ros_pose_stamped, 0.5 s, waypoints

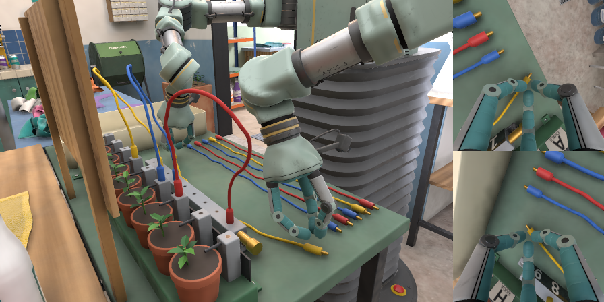R 498 -215 42, -2 -42 -91, 3 91 -42, 9, tips 0 -13 144, 11 6 144, -10 6 144. L 497 286 41, -3 42 -91, -4 90 43, 8, tips 0 13 144, 10 -6 143, -10 -6 143. Base. Camera 826 552 348, -51 -77 -38, -82 57 -5
right_pose: {position: {x: 0.4981, y: -0.2148, z: 0.0422}, orientation: {x: -0.015, y: -0.976, z: 0.217, w: 0.007}}
right_gripper: {position: 0.0093}
right_thumb: {thumb_x: 0.0000, thumb_y: -0.0132, thumb_z: 0.1444}
right_index: {index_x: 0.0111, index_y: 0.0064, index_z: 0.1438}
right_middle: {middle_x: -0.0104, middle_y: 0.0060, middle_z: 0.1435}
left_pose: {position: {x: 0.4968, y: 0.2857, z: 0.0413}, orientation: {x: 0.021, y: -0.976, z: -0.218, w: 0.011}}
left_gripper: {position: 0.0081}
left_thumb: {thumb_x: 0.0000, thumb_y: 0.0127, thumb_z: 0.1442}
left_index: {index_x: 0.0099, index_y: -0.0059, index_z: 0.1432}
left_middle: {middle_x: -0.0102, middle_y: -0.0061, middle_z: 0.1434}
base: {forward: 0.0000, left: 0.0000, turn_left: 0.000}

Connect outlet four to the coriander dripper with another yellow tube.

right_pose: {position: {x: 0.5120, y: -0.1831, z: 0.0490}, orientation: {x: -0.070, y: -0.925, z: 0.372, w: 0.030}}
right_gripper: {position: 0.0131}
right_thumb: {thumb_x: 0.0000, thumb_y: -0.0153, thumb_z: 0.1468}
right_index: {index_x: 0.0138, index_y: 0.0074, index_z: 0.1466}
right_middle: {middle_x: -0.0132, middle_y: 0.0080, middle_z: 0.1466}
left_pose: {position: {x: 0.5115, y: 0.2549, z: 0.0443}, orientation: {x: 0.126, y: -0.921, z: -0.366, w: 0.051}}
left_gripper: {position: 0.0137}
left_thumb: {thumb_x: 0.0000, thumb_y: 0.0159, thumb_z: 0.1462}
left_index: {index_x: 0.0137, index_y: -0.0077, index_z: 0.1464}
left_middle: {middle_x: -0.0135, middle_y: -0.0080, middle_z: 0.1462}
base: {forward: 0.0000, left: -0.0003, turn_left: 0.000}
